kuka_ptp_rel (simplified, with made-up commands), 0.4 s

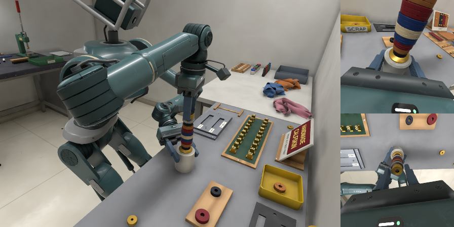R joints 117 55 -89 117 -65 103 -106, 363 -217 208, 0 0 -100, -15 -99 0, 39. L joints 64 2 -96 111 -6 -62 -103, 368 -222 55, 61 -74 -30, -77 -64 1, 61. Torso joints 277. Base. Camera 412 -758 478, -17 87 -46, 98 22 5

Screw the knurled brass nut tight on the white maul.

R: PTP_REL {A1 -4.62, A2 -0.16, A3 5.47, A4 -0.16, A5 -1.18, A6 2.44, A7 -44.78}
L: PTP_REL {A1 -0.06, A2 0.01, A3 -0.04, A4 -0.04, A5 -0.09, A6 0.05, A7 0.03}
L: GRIP(51.2)
